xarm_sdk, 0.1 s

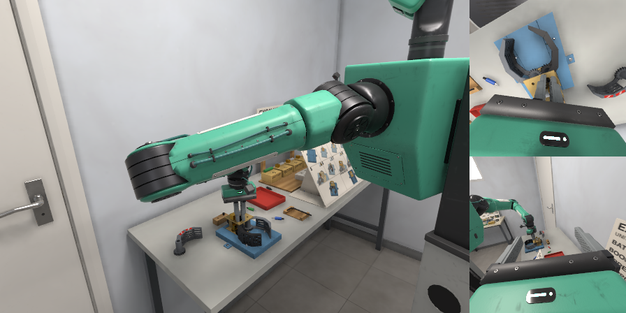R 582 -147 435, -7 100 -7, 100 7 5, 110. L 362 365 83, 0 -1 -100, 23 97 -1, 9. Base. Camera -344 689 546, 87 -39 -30, -42 -91 -5
right.set_servo_cartesian([582.3, -146.7, 435.1, 143.1, -85.0, 131.1])
right.set_gripper_position(850)
left.set_servo_cartesian([362.2, 365.2, 83.3, -179.3, 0.0, 166.7])
left.set_gripper_position(66)
base.move(0.0, 0.0, 0.0)

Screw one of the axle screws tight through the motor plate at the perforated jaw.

right.set_servo_cartesian([582.5, -146.7, 435.0, 142.5, -85.0, 131.6])
left.set_servo_cartesian([363.1, 365.4, 83.5, -179.2, -0.1, 167.1])
left.set_gripper_position(174)
base.move(-0.1, -0.2, 0.0)
